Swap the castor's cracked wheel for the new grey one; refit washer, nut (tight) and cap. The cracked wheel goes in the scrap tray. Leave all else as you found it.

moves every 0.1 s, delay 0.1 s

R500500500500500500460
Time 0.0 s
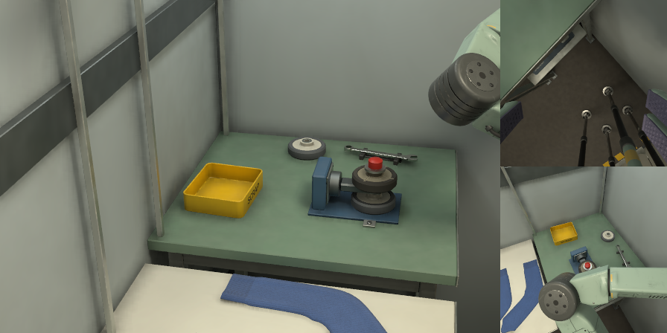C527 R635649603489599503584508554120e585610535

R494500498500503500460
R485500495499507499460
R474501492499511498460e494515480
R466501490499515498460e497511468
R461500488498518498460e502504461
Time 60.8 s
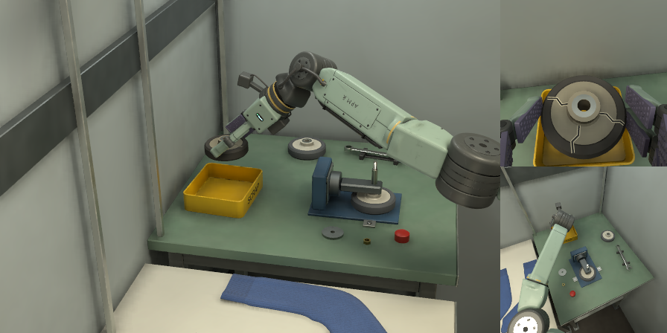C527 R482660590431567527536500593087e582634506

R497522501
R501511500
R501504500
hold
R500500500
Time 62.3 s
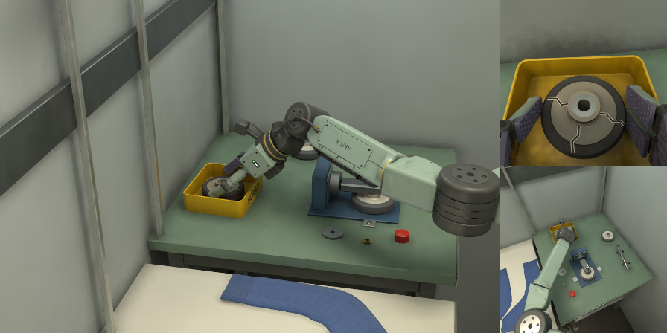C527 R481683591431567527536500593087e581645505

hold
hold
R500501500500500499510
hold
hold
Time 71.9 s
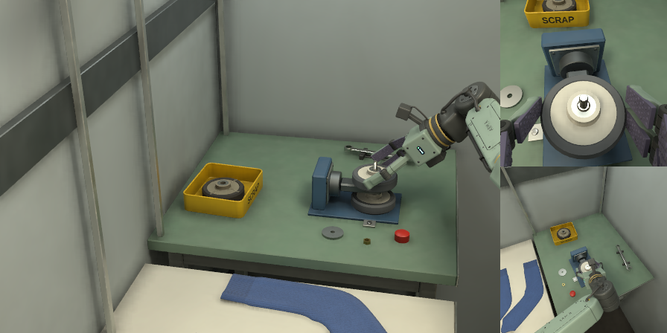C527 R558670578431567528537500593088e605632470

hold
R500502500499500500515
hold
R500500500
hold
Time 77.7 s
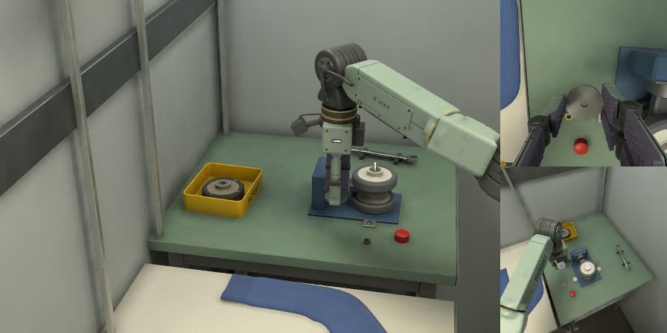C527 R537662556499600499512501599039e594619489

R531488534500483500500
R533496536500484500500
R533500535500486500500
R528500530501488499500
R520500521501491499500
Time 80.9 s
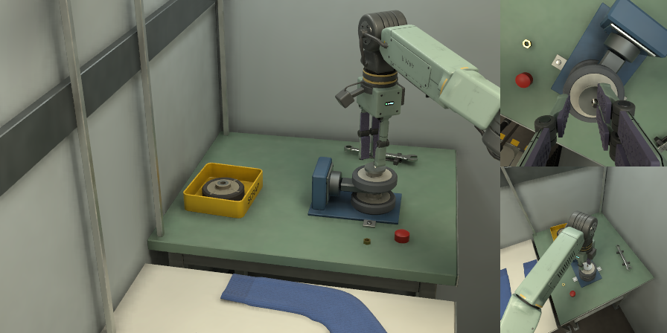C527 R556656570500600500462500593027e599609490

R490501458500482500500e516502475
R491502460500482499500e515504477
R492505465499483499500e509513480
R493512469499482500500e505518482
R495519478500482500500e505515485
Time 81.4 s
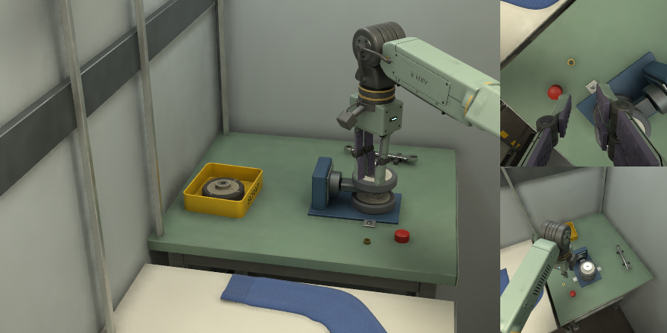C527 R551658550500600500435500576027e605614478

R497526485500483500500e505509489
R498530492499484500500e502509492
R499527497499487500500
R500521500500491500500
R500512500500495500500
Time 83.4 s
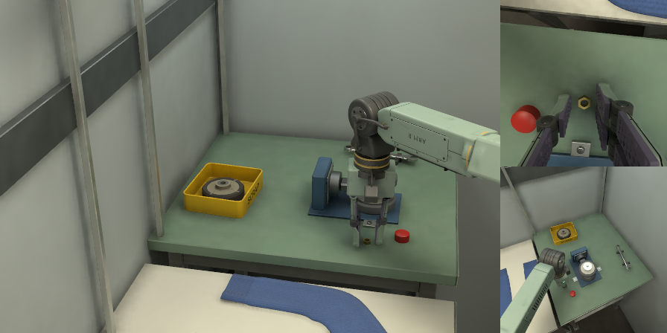C527 R550686545500600500401500514027e606620474

hold
R500500500500500500473
hold
hold
hold
hold
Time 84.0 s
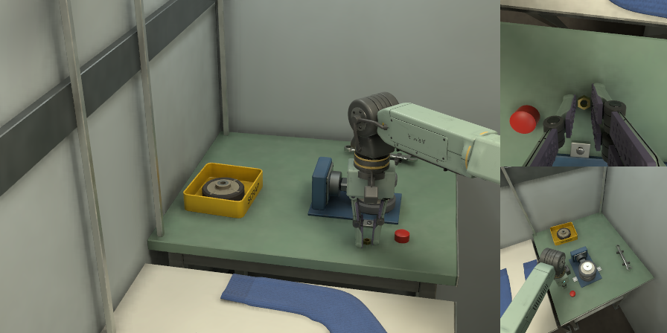C527 R550686545500600500401500514013e606620474

hold
hold
hold
hold
hold
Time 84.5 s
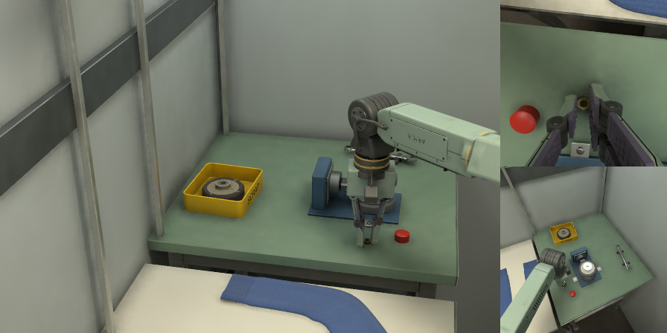C527 R550686545500600500401500515011e606620474

R500491500500501500500
R500480500500502500500
R500467500500503500500
R500460501500504500500e501496502
R502455506500506500500e496500505
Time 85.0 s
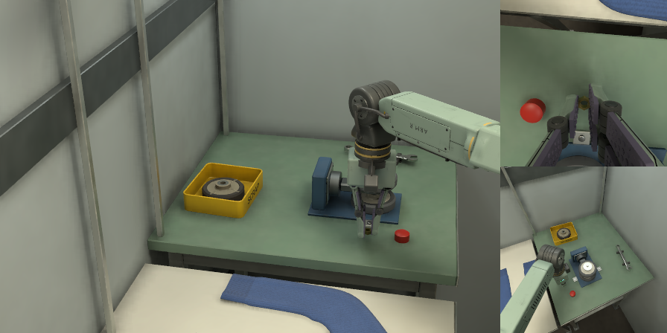C527 R550676545500600500402500518011e607617474

R503456514500507500500e493495511
R506464527500507500500e489487519
R509476538500507500500e486486525
R510488545500507500500e483490529
R511496548500506500500e481494531
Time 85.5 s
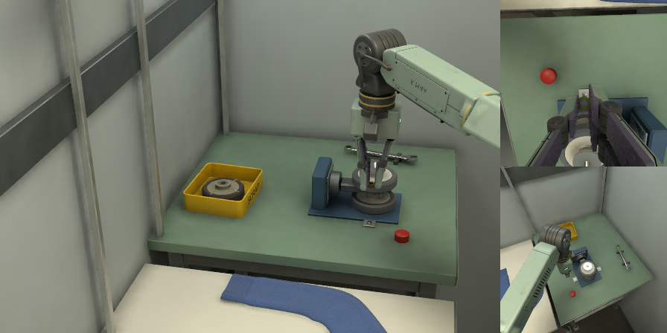C527 R553658557500600500405500530011e601612484

R510500545500505500500
R509500539500504500500
R507500527501503500500
R504500517501502500500
R502500508
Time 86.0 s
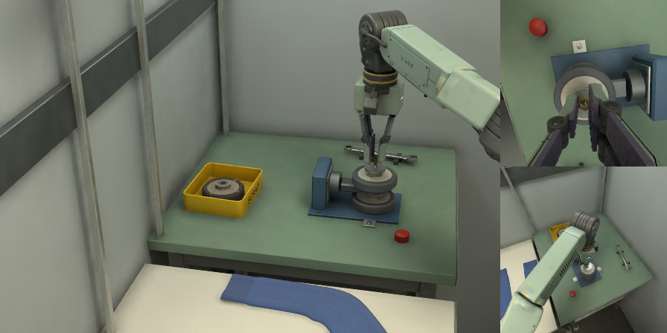C527 R557658577500600500407500537011e595611496

hold
hold
hold
R500504500
R500508499
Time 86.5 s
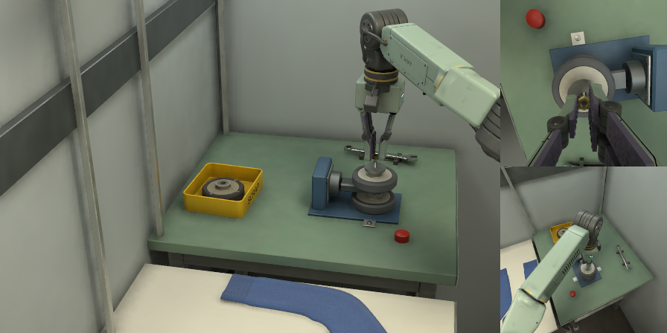C527 R558658578500600500407500537011e594611496

R500510499
R500508500
R500505500
hold
hold
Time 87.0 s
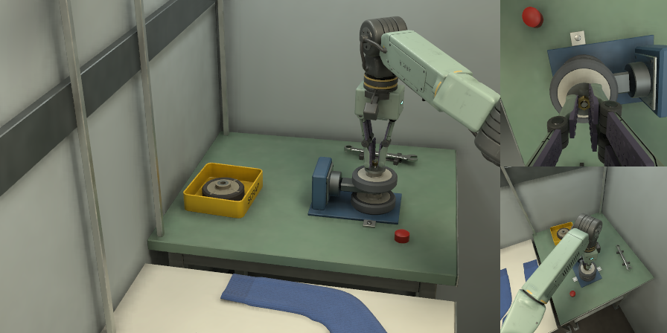C527 R558661578500600500407500537011e594612495

R500501500500523500500
R499501500500545500500
R499501500500556500500
R499501500500557500500e490521502
R499501500500556500500
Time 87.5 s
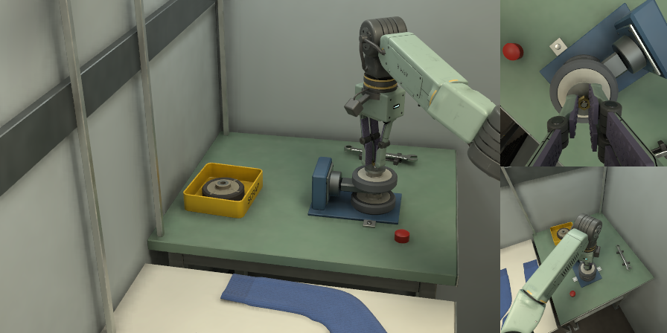C527 R558661578500600500453500588011e591619496

R499501500500557500500
R499501500500557500500e499503500
R499501500500557500500
R499501500500556500500e500499500
R499501500500556500500e500499500
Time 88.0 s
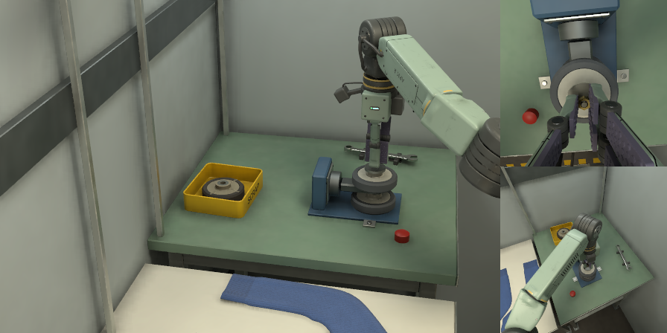C527 R557661578500600500551500586011e589622496

R499501500500556500500e500500500
R499501500500556500500e501498500
R499501500500557500500
R499501500500557500500e500500500
R499501500500557500500e501499499
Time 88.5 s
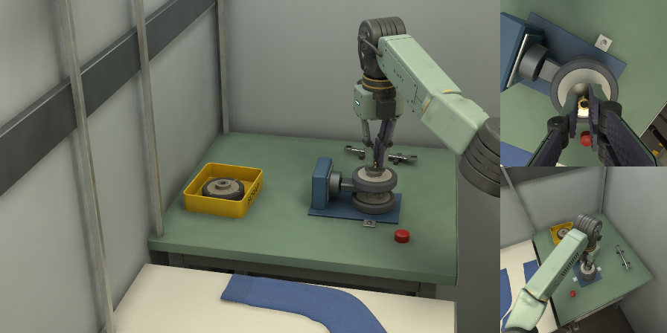C527 R557661578501600500600499502011e589622496

R500501500500556500500
R500501500500557500500e500500500
R500501500500557500500e500501499
R500501500500557500500e502497498
R500501500500557500500e501498499
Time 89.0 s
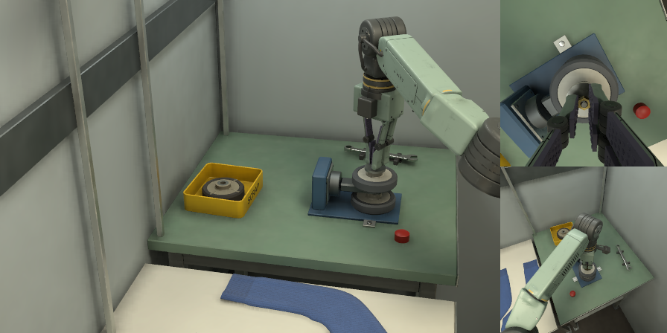C527 R557661578500600500555500417011e589622496

R500501500500556500500
R500501500500556500500e500500500
R500502500500557500500e501500499
R500502500500557500500e500502499
R500502500500557500500e500500500
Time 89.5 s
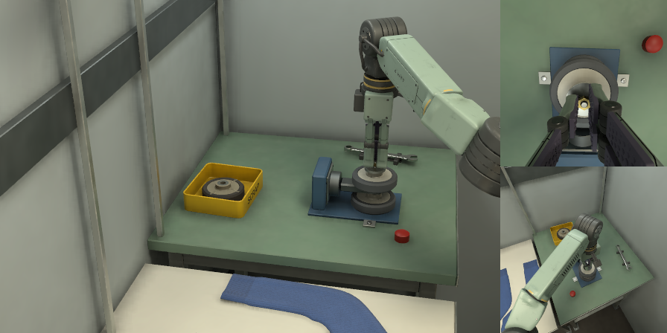C527 R558661578500600500459500409011e589623496

R500502500500553500500
R500501500500533500500
R499501500500513500500
hold
R499501500500500500500
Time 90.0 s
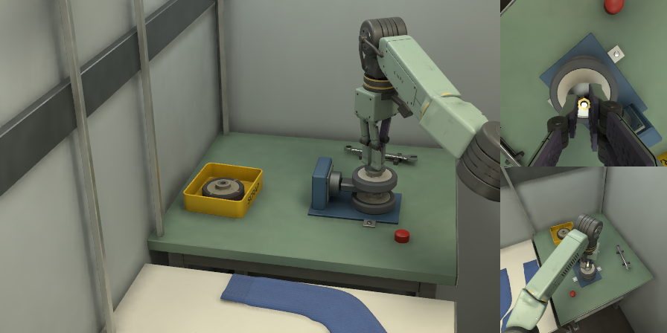C527 R558661578500600500420500440011e589624496

hold
R499501500500500500510
R499501500500500500509
hold
hold
R501500500500496500500
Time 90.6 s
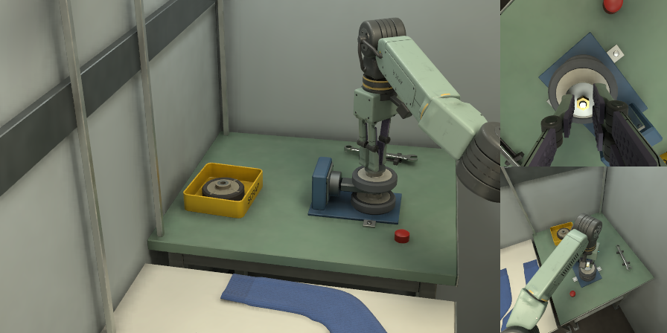C527 R557662578500600500420500440020e588624496

R501500500500477500500
R500500500500457500500e507483498
R500500500500445500500
R499500500500443500500
R499500501500444500500
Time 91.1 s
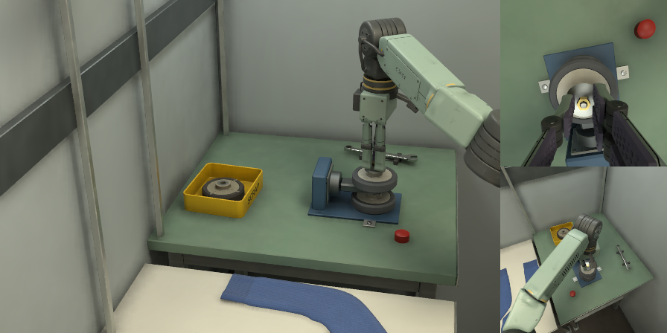C527 R557662578500600500478500403020e591617496

R499500500500443500500
R500500500500444501500e502496499
R500500499500444500500
R500500500500443500500e499503499
R500500500500443500500
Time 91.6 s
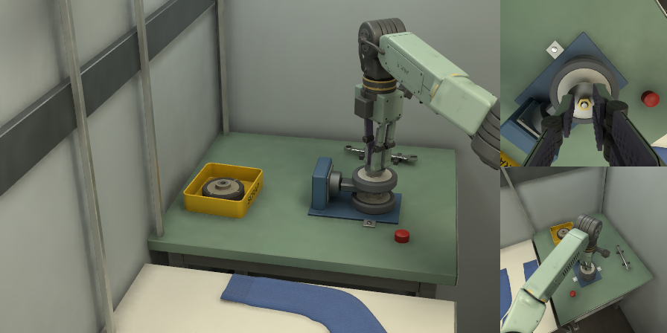C527 R557662578500600500571500429020e593613496

R500500500500444500500e498505500
R500500499500444500500
R500501500500443500500e500502499
R500500500500444501500e500500499
R500500500500445500500e498504499
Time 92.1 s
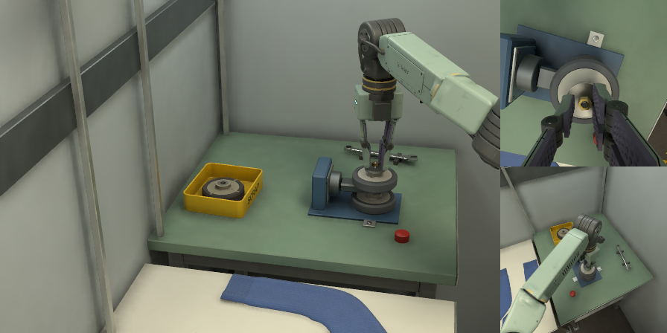C527 R557662578500600500598500522020e593614496

R500500499500444500500e500501499
R500500500500443500500e502498499
R500500500500443500500e501500499
R500500500500443500500e500500500
R500500500500443500500e499503499
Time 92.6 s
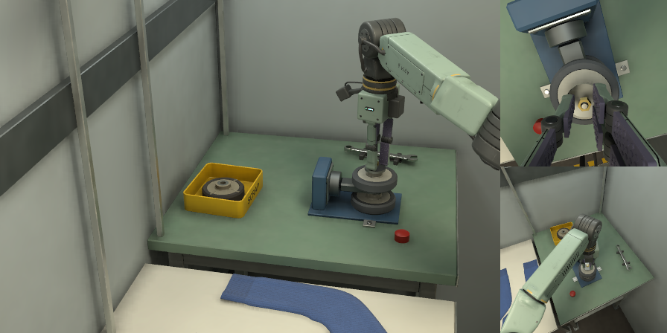C527 R557662578500600500533500594020e593614496

R501500500500444500500e500500500
R501500500500443500500e499503499
R500500500500443500500
R500500500500444500500e499501500
R500500500500444500500e500500500
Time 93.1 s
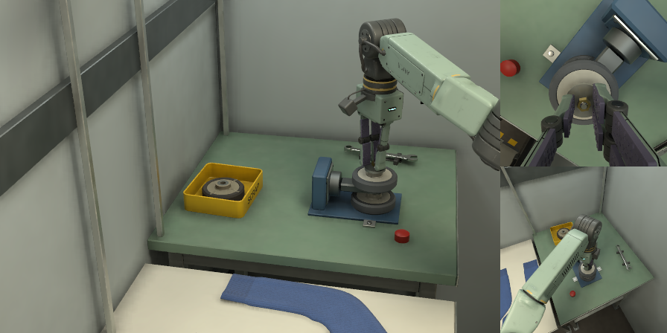C527 R557662578500600500438500579020e593613495

R500501501500447500500e500499501
R500500500500466500500
R501500500500486500500
hold
R500500500
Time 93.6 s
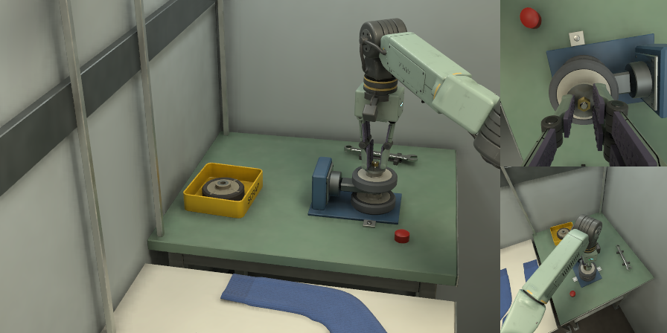C527 R558662578500600500408500539020e594613495

hold
hold
R500499500500500500480
hold
hold
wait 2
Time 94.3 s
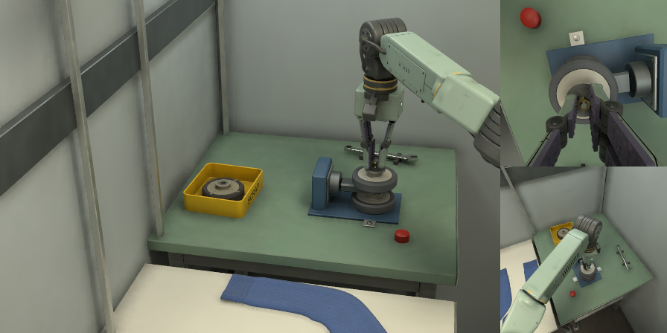C527 R558662578500600500408500539012e594612496

hold
hold
R499500500
R499500500500504500500
R499500500500523500500e495511500
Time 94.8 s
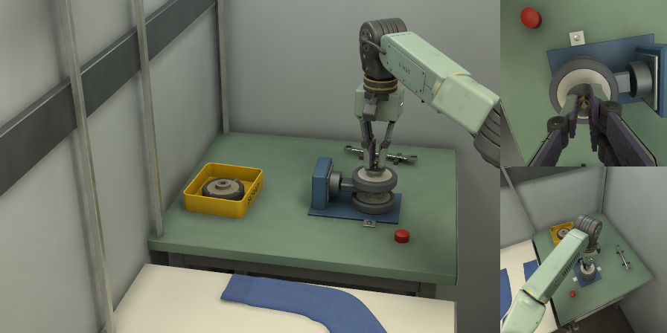C527 R558662578500600500408500539011e593613496

R499500500500543500500
R499500500500554500500
R499500500500557500500
R499500500500557500500
R499500500500556500500e496509501
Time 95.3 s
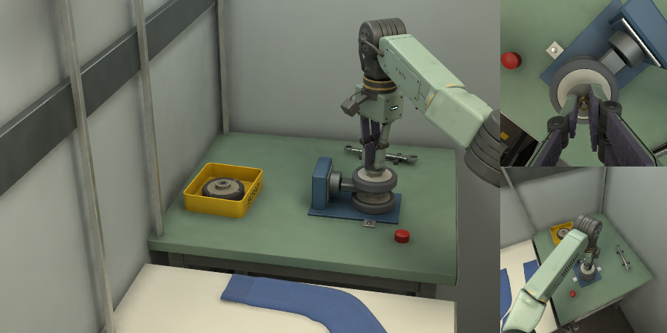C527 R558662578500600500464500593011e590621496

R499500500500557500500e499503500
R499500500500557500500
R499500500500556500500e500500500
R499500500501556500500e501498499
R499500500501557500500
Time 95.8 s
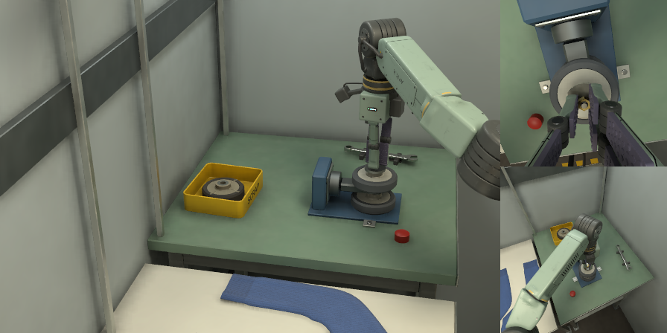C527 R557662578500600500560500580011e589622496

R499500500500556500500e500500500
R499500501500556500500
R499500501500556500500e502495499
R499500500500556500500e501497500
R499500500500557500500e500500500
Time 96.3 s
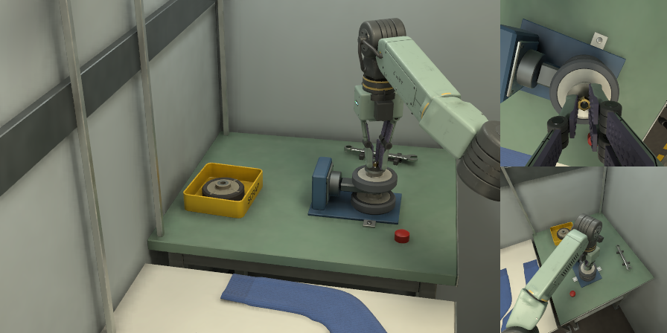C527 R557662578500600500600500491011e589622496

R499500500500556500500e501499499
R500500501500557500500
R500500501500557500500e500500500
R500500500500556500500e501498499
R500500500500556500500e501499499
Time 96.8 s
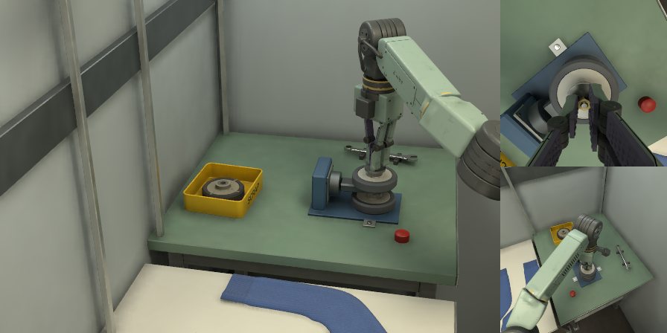C527 R557662578500600500546500411011e589622496

R500500500500557500500e502497499
R500500500500556500500
R500500500500556500500e500500499
R500500500500556500500e501498499
R500500500500553500500
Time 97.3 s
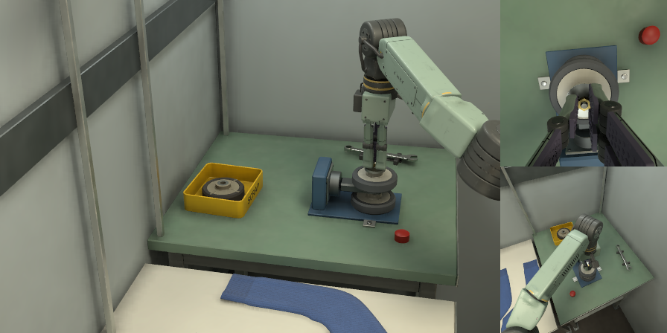C527 R558662578500600500449500414011e589622496

R499500500500534500500
R499500500500514500500
hold
hold
R499500500500499500510
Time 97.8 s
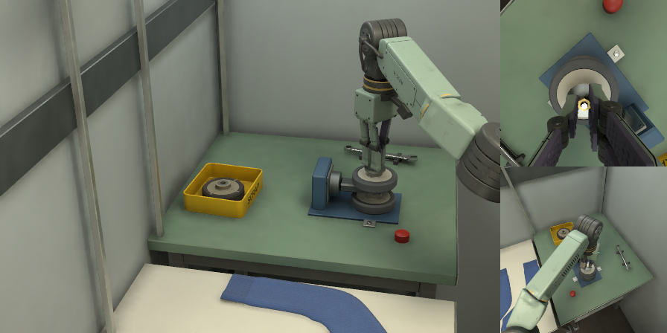C527 R558662578500600500419500441011e588624496

R499500500500499500509
hold
hold
R501500500500496500500
R500500500500478500500
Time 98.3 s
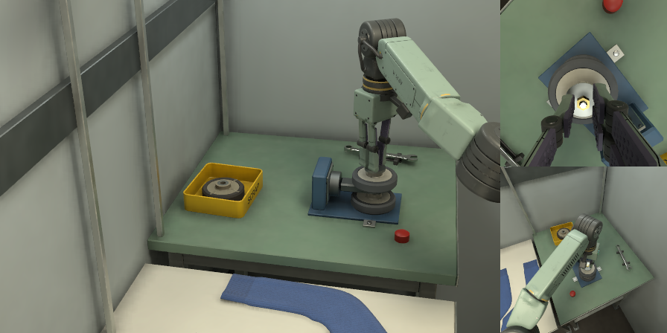C527 R557662578500600500420500441020e588624496

R500500500500457500500
R500500500500446500500e508482497
R500500500500444500500
R500500500500443500500
R499500500500444500500
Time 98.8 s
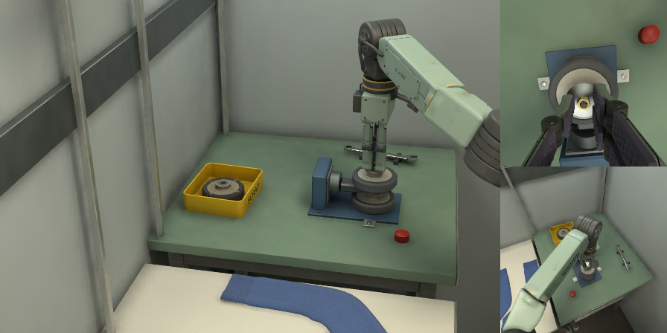C527 R557662578500600500486500401020e592616496

R499500500501443500500e504493499
R500499500500443500500e502496499
R500500500500444500500e499503499
R500499500500443501500e500499500
R500500500500444500500e500501499
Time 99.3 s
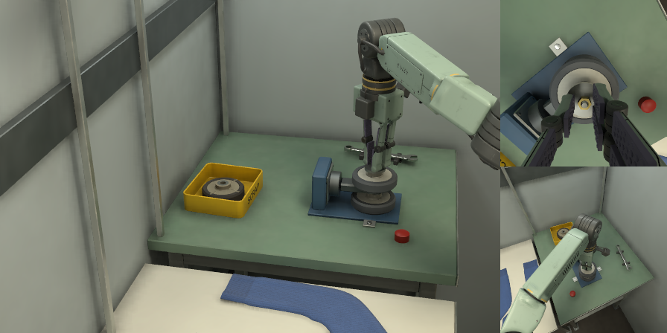C527 R557662578500600500577500436020e593614496

R500500500500444500500e501499500
R500500500500444500500e499503500
R500500499500444500500e500501499
R500500500500444500500e502497499
R500500499500443500500e500500499
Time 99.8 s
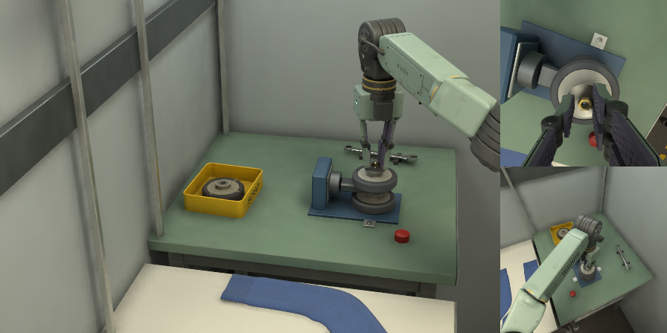C527 R557662578500600500595500530020e593614496

R500499500500444500500e500500500
R500500500500443500500e499503499
R500500500500444500500
R501500500500443500500e500501499
R501500500500444500500e500499500
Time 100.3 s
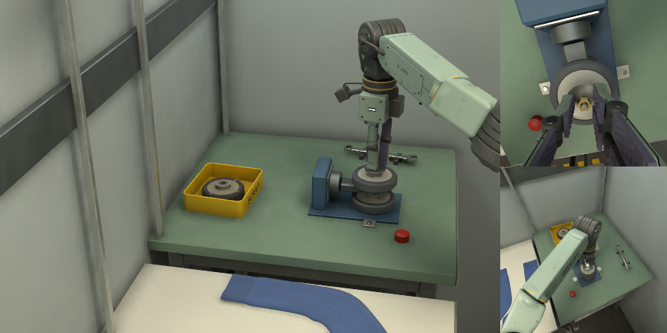C527 R557662578500600500526500597020e593613496

R500501500500443500500e498505500
R500500500500443500500e501498500
R501500500500443500500e500501500
R500499500500443500500e500498501
R500500501500448500500
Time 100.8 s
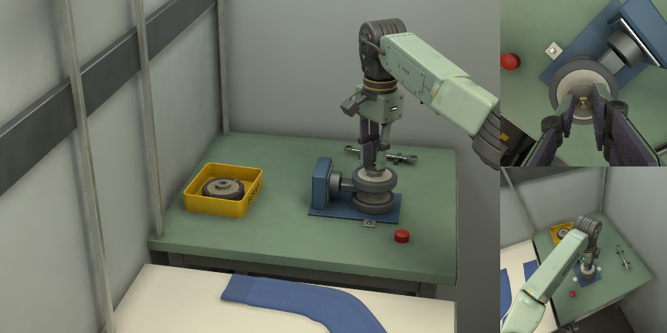C527 R558662578500600500432500573020e593614495

R500500501500465500500
hold
R500500499500498500500
hold
R500499500500500500480
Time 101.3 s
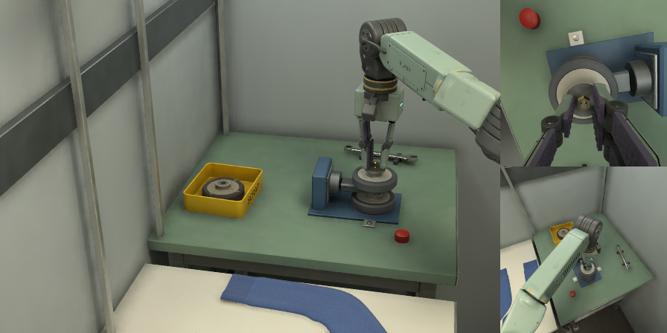C527 R558662578500600500408500540020e594611496

hold
hold
hold
hold
hold
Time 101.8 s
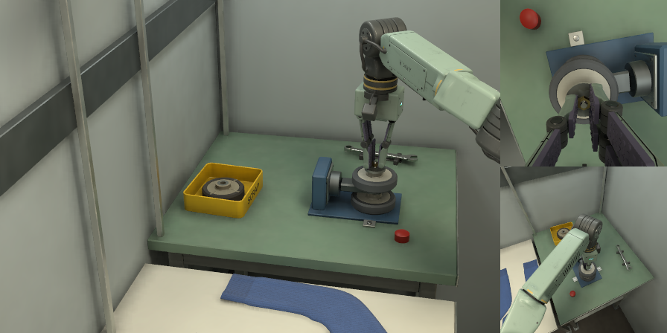C527 R558662578500600500408500540012e594611496

hold
hold
R499500500500504500500
R499500500500523500500
R499501500500543500500
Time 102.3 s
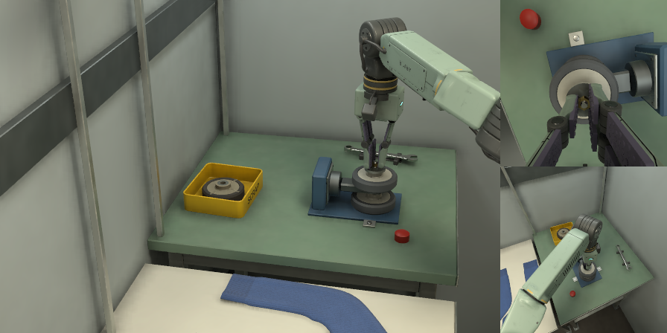C527 R558662578500600500411500545011e594612496

R499501500500553500500e491521499
R499501500500555500500
R499501500500556500500
R499501500500557500500
R499501500500558500500e496510500
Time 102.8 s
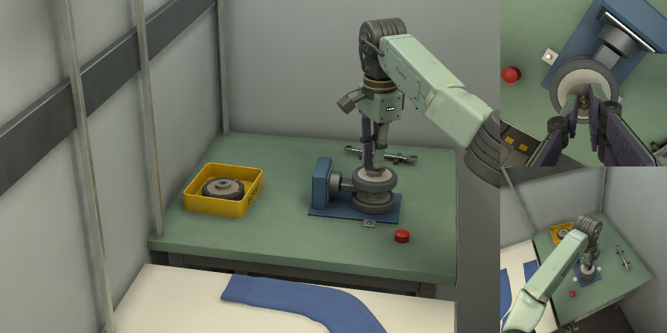C527 R558662578500600500484500599011e590621496

R499501500500557500500e499503500
R499501500500557500500
R499501500500556500500e500499500
R499501500500556500500
R499501500500557500500e501496500
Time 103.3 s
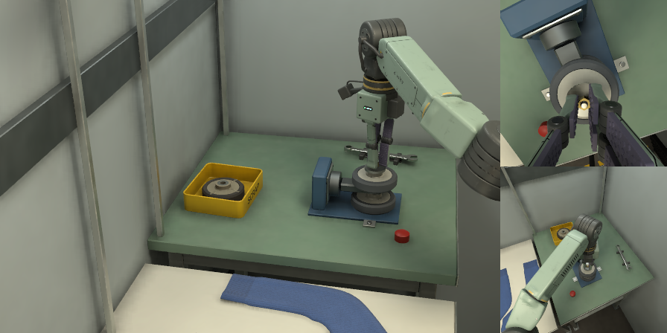C527 R557662578500600500575500566011e589622496

R499501500500557500500e501497501
R499501500500557501500
R499501500500557500500e500499501
R499501500500556500500
R499501500500557501500e499502500
